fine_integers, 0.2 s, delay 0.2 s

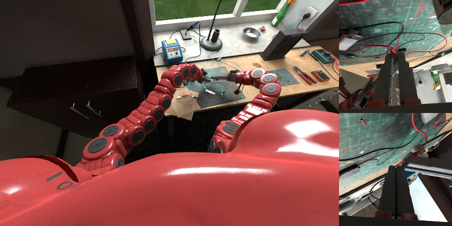R 620 -391 34, 60 64 -49, -32 75 58, 1. L 610 -357 35, 20 -75 -63, 98 20 8, 8. Camera 146 -14 589, 44 -8 -89, -18 -98 0
62004,-39143,3437,-960,22165,9124,51,61030,-35742,3516,15041,17780,-6330,823

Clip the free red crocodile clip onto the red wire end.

61981,-39195,3397,771,22227,8944,17,61046,-35915,3397,15041,17776,-6322,0
